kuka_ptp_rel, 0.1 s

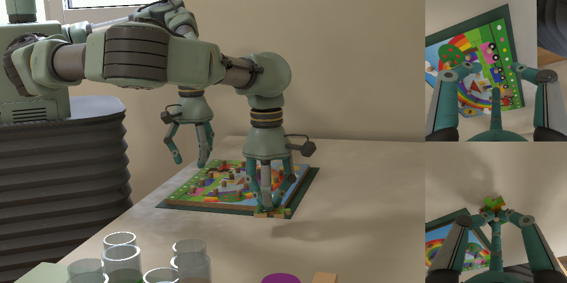R joints 109 68 -120 103 -114 91 3, 445 -436 64, 0 -1 -100, -100 -4 0, 7, tips 0 -11 146, 10 6 146, -10 6 147. L joints 103 -11 -105 92 -103 86 -129, 372 -154 86, 0 1 -100, -92 40 1, 59, tips 0 38 147, 32 -18 146, -32 -19 146. Torso joints 250. Base. Camera 78 -1376 439, 26 93 -24, 96 -28 -5

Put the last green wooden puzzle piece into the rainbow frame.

R: PTP_REL {A1 -1.00, A2 -2.72, A3 1.13, A4 1.73, A5 -0.08, A6 -0.11, A7 5.02}
R: GRIP(0.0)
L: PTP_REL {A1 0.60, A2 3.63, A3 0.09, A4 1.21, A5 0.00, A6 0.87, A7 1.46}
L: GRIP(59.6)
